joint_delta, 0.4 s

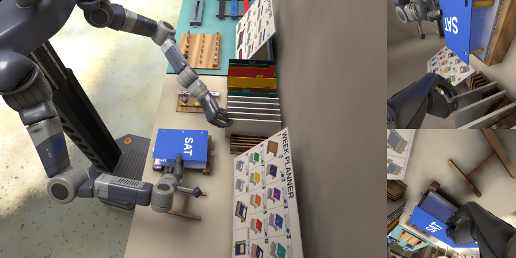R joints 48 47 -65 62 89 -93 85, 488 -146 106, -18 98 -8, 0 -9 -100, 0, tips 15 39 124, 23 50 125, 5 51 124, -10 42 56, -22 42 51. L joints 36 52 -88 84 14 -27 -29, 637 46 145, 85 15 -50, -17 98 0, 10, tips 15 -34 124, 24 -59 125, 7 -60 125, -10 -40 66, -22 -39 59. Torso joints 628. Base. Camera 694 -528 956, -19 52 -84, 96 28 -5

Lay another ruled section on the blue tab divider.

R505490499498493508497500t502518493i497490496m500492495r500500500l500500500 L501496499496496505499490t500494500i500508500m500510500l500500500 B500500500
